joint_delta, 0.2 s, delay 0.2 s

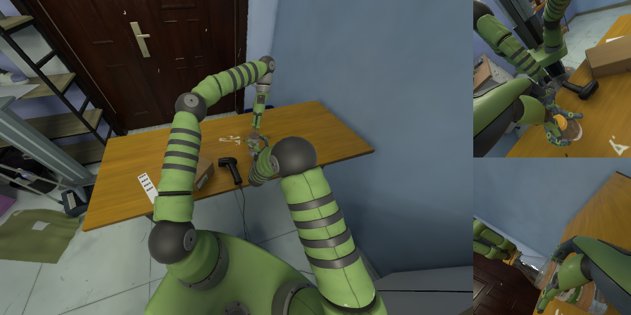R joints -52 71 -17 105 31 -73 82, 656 227 862, 62 78 0, 78 -62 0, 64, tips 15 0 146, 24 79 144, 6 80 144. L joints 17 56 54 58 -37 113 -128, 660 218 969, 11 4 -99, 94 32 12, 23, tips 15 -22 147, 23 -62 144, 6 -59 143. Torso joints 365. Camera 42 34 1473, 57 27 -77, 43 -90 0

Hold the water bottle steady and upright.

R502497499502492504503485t500512502i499489498m500495499 L489494471496517500487503t505503500i500499500m500497500 T498
